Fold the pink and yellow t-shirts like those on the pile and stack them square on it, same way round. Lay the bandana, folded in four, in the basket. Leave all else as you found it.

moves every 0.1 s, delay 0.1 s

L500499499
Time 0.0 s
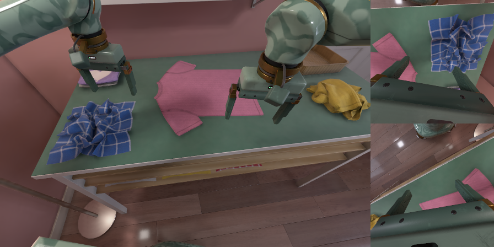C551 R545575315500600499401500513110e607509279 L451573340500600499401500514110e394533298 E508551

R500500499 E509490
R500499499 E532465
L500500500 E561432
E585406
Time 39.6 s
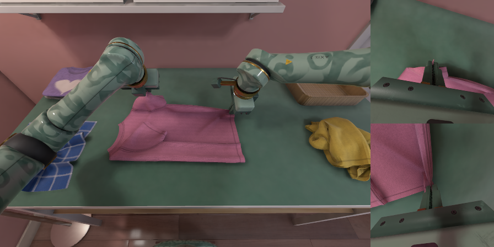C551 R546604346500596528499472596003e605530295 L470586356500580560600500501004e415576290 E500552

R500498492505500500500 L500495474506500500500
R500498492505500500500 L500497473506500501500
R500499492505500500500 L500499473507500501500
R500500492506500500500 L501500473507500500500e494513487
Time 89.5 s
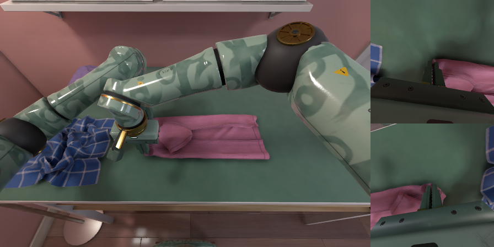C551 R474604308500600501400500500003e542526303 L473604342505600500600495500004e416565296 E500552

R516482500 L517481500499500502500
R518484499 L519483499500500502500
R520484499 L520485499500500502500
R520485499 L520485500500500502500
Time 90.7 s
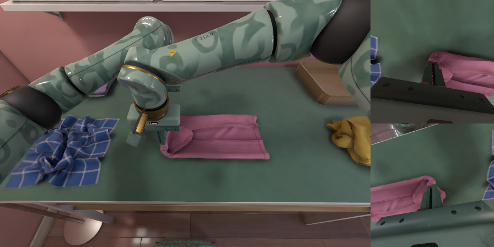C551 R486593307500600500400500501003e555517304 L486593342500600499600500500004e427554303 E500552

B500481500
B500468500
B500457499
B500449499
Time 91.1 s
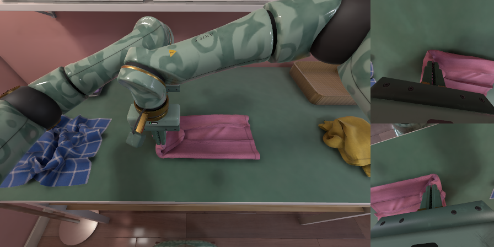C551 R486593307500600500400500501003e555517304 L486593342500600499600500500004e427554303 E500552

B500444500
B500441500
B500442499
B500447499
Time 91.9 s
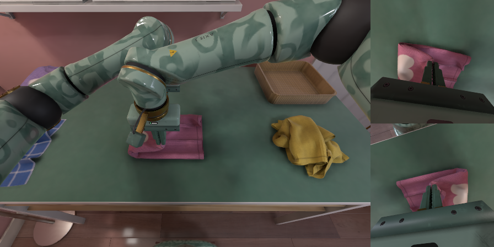C551 R486593307500600500400500501003e554517304 L485593342500600499600500500004e426554303 E500552

hold
hold
hold
hold
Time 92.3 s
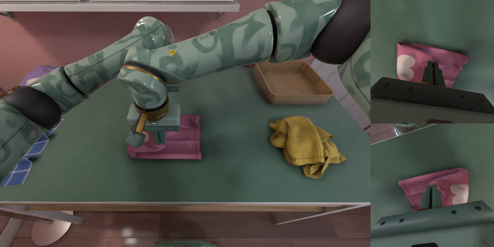C551 R486593307500600500400500501003e555517304 L486593342500600499600500500004e427554303 E500552

hold
hold
R503500499500500502500 L504500500500500502500
R508501499500500503500 L508501500500500503500
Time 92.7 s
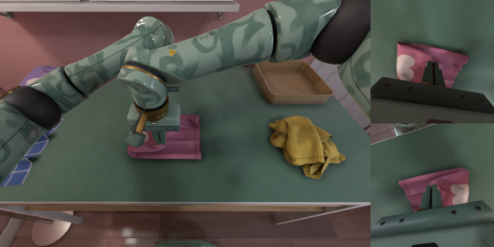C551 R487594307499600500400499501003e557517304 L486593342499600499600501500004e428554303 E500552

R513503500500499505500 L513503500501500505500
R515505500500499507500 L515505500501500507500
R516506500500500507500 L516505500501500508500
R517506500500500507500 L516505500501499507500
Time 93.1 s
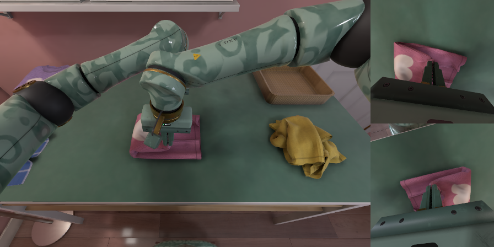C551 R492596307490600500400490500003e567520305 L492595342490599500599510500004e436552305 E500552

R516507500500499507500 L516506500500499507500
R516507499500499507500 L516507500500500507500
R516508500500500508500 L516508500501500507500
R515509500500500508500 L515508499501500507500
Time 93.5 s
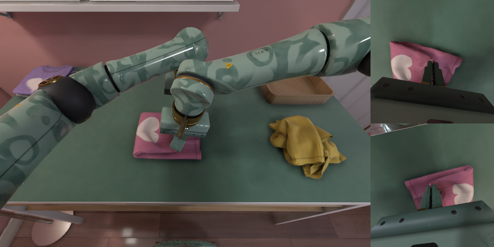C551 R499599308479598500402479500003e580525304 L499599342479598500598521501004e448551305 E500552

R514509499500500507500 L514509500500500508500
R514509499500500507500 L514509500500500508500
R514510500500500507500 L514510500501500507500
R513510500500500507500 L514510500501500506500
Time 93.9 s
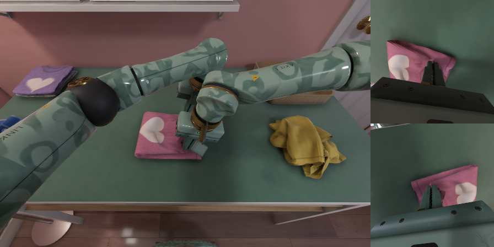C551 R505603308469595500405469500003e592530301 L505603342468595500595532501004e462551303 E500552

R510509499500500506500 L511508500500500505500
R508506500501500504500 L507506499500501504500
R504503499 L503503499
hold
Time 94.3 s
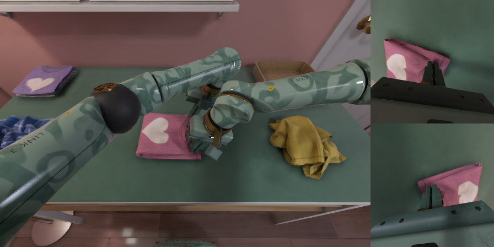C551 R509606308463593500407463499003e598534299 L508606342462593500593538500004e470551300 E500552

L500499500
hold
R501499500500500500521 L501499500500500500520
hold
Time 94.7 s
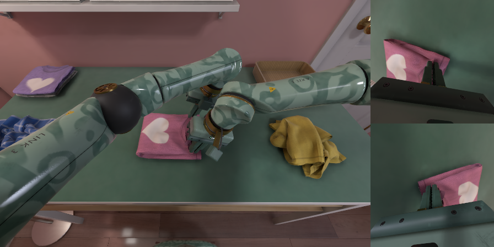C551 R509606308463593500407463499021e598534299 L509606342463593500593537500010e470551300 E500552

hold
hold
hold
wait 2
R501501500500500497500 L501501499500500497500
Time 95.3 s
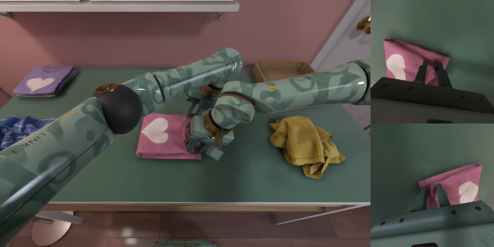C551 R509606308463593500407463499024e598534299 L509606342463593500593537500024e471551300 E500552

R504503501500500493500 L504503499501499493500
R509503501500500489500 L509504500501499489500
R514503501499500487500 L515503500500500487500
R519503502499500488500 L519502500500500488500
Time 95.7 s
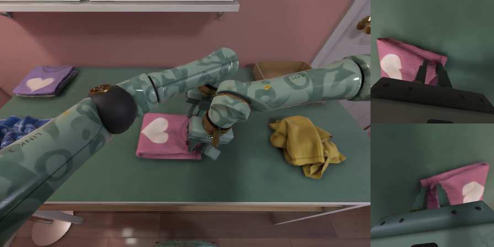C551 R512607308474597500403474499024e594530301 L512607342474597500596526501024e466553301 E500552

R521502502500500490500 L521501500500500490500
R522501502500500492500 L522501499500500491500
R521499501500501492504 L521500500501499492504
R515497498500505492500 L515497501501495493500
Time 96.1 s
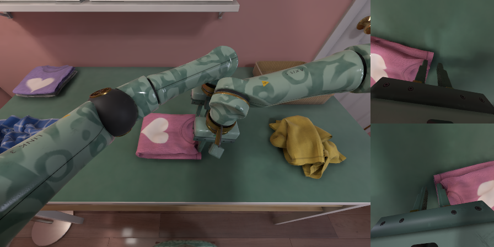C551 R522608309489599499401489500028e594526300 L522608343489599500599511502028e469554300 E500552

R508493495500509494504 L509493502501491493504
R504489492500511495500 L504488505501489495500
R502485489499511496503 L502484506501489496500
R502484488499510497500 L502483506501490497500
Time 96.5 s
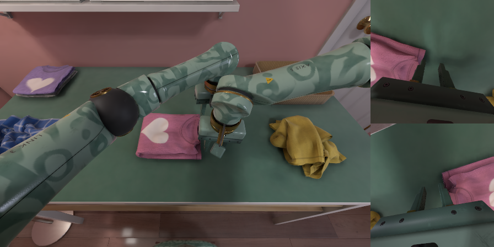C551 R525605307496600500401496513035e593522300 L524604344496600500599504515032e468552301 E500552

R501484488500509498500 L501484506500492498504
R500487490500507498500 L500487505500494498500
R500491492499504499500 L500491503500496499500
R500495496 L500495502
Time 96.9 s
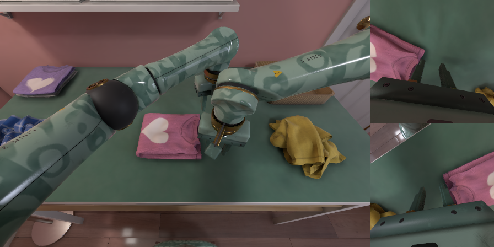C551 R525598302499600500403500525035e593518299 L525598347500600500597500526036e469549301 E500552

R501498498500501500500 L501498500500499500500
hold
hold
R497498499501503500500 L497498501500497500500
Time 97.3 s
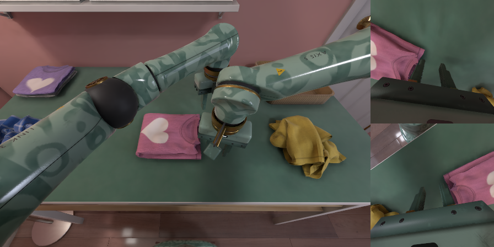C551 R525598302499600500403499526035e593518299 L525598347500600500596500527036e469548301 E500552

R495497498501507500503 L495497502499492500503
R493497497502512500500 L493496503498488500500
R492496496503516500500 L492496503497485499500
R491496496504517500500 L491496503497483499500
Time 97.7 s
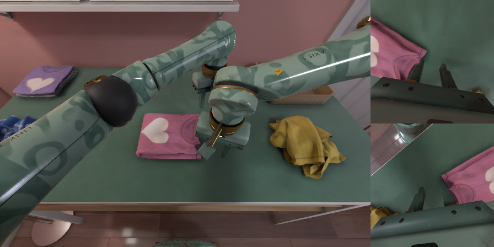C551 R523597301500600502408499539038e591518300 L523597348500600498592501539039e468547302 E500552

R490497497504517500503 L490496503497483500500
R490498498503517500500 L490497503497483500500
R490497498503517500500 L490497502497483500503
R490498499503517500500 L490498501497483500500
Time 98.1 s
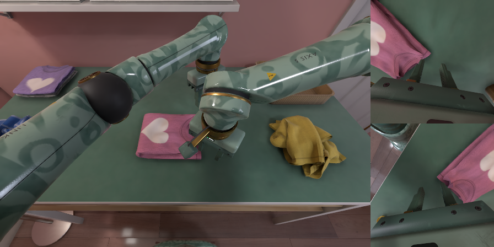C551 R519596300501600507421497561041e586518302 L518595350502600493579503562039e466546303 E500552

R490499499503517500503 L490498500497483500500
R489499499503517500500 L489499500496483499500
R489499500503517499500 L489500499496483499500
R488500501504517498500 L487501498497483498500
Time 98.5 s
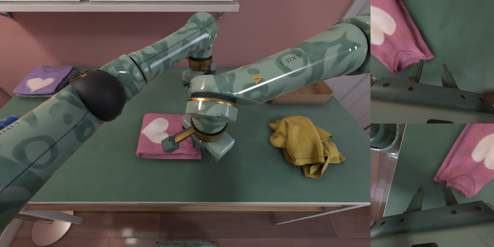C551 R514595300504599511439494579044e579519303 L514595350505599489560506579042e461547304 E500552

R486501502504516497500 L486501497497483497503
R484502503503516497500 L485502496497484496500
R484503504503517497500 L484503496497484496500
R485504505503517497500 L484504495497483496500
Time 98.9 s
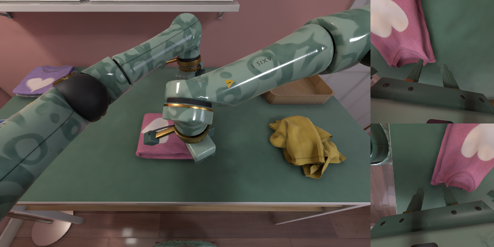C551 R508596301512598514460492591044e568519305 L508596349512598487539507592045e449550305 E500552

R485505505503516496500 L485504495497483496500
R486505505503516496500 L486505495497484496500
R488505505503517497500 L488505495497484497500
R491507505503516497500 L490507495497484497500
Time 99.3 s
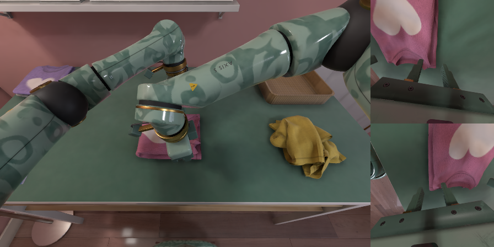C551 R502599304521597514484490598044e557521305 L502598347521597487515510598045e437554304 E500552

R493509505503513498500 L493509495497487497500
R494512505502507499500 L494512494498492498500
R496514504 L496515494
R498509503500500500500 L498510497
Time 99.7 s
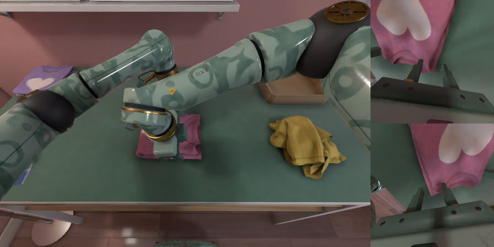C551 R499603306526596513499487599044e552525305 L499603345526596488499513599045e431559302 E500552

R499503500
hold
L500499499
hold
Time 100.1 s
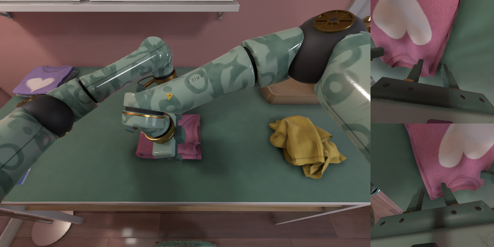C551 R499605307526596513499487599044e551526305 L498604345526596488499513599045e431559302 E500552

R500501500 L500502499
R501504500 L500504499
R501507500 L501506499
R501508500500501500500 L501508499
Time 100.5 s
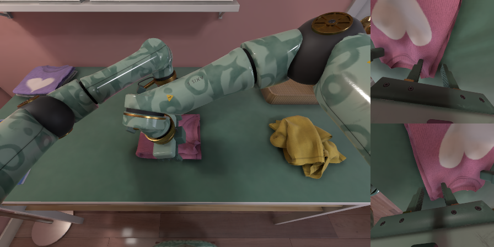C551 R499607307526596513499487599044e551527306 L498606344526596488499513599045e431560302 E500552

R500507499 L501507499
R500505499 L501505499
hold
hold
